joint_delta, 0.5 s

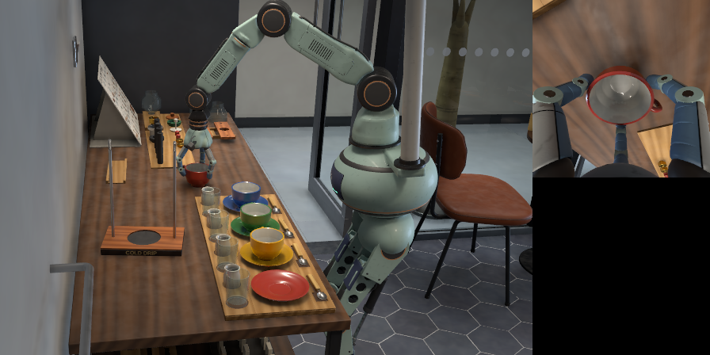R joints 10 48 92 2 35 32, 528 -99 51, 0 0 -100, 73 -69 0, 82, tips 0 -52 147, 42 23 147, -42 23 147. Torso joints 304. Base. Camera 499 1905 834, -9 -92 -37, -100 8 5

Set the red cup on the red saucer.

R499473510499517502482t500512499i481491496m518490496 B500500500
